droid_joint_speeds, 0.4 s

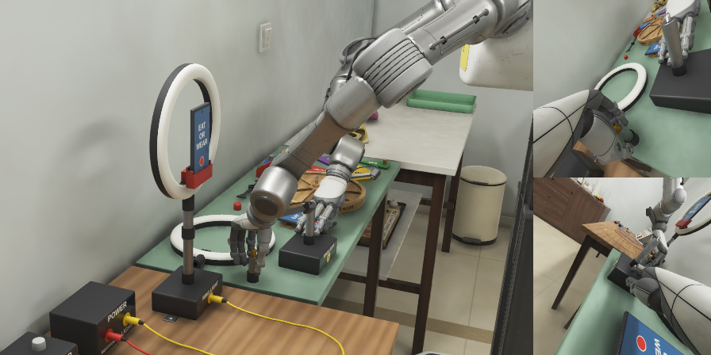R joints 56 16 -97 81 -150 18 -147, 405 151 792, 5 17 -98, 23 96 17, 39, tips 30 105 101, 29 155 104, 5 166 110, -19 156 105. L joints 42 72 -87 93 111 -10 -46, 519 424 823, 0 0 -100, -66 75 0, 32, tips 15 -27 134, 25 -75 135, 7 -75 135, -11 -75 131. Torso joints 893. Base. Camera 173 1708 1490, 23 -91 -33, -97 -26 4

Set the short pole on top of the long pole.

[0.00, 0.00, 0.00, 0.00, 0.00, 0.00, 0.00, 0.77, 0.000, 0.000, 0.000, 0.000, 0.000, 0.000, 0.000, 0.000, 0.000, 0.000, 0.000, 0.000, 0.00, 0.00, 0.00, 0.00, 0.00, 0.00, 0.00, 0.83, 0.004, -0.015, 0.000, 0.000, 0.019, 0.000, 0.000, 0.020, 0.000, 0.000, 0.020, 0.000, 0.000, 0.000, 0.000, 0.000]
